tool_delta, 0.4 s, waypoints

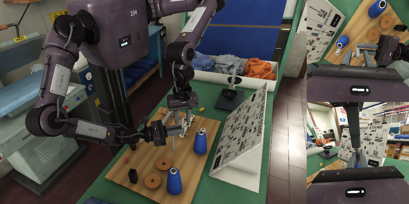R 64 572 610, 99 0 13, 13 0 -99, 11. L 71 526 611, 0 100 0, -99 0 -13, 36. Base. Camera 756, -5 57 82, 100 9 0

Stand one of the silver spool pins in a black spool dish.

R500500500500500500489 L500500500500500500464 B500500500
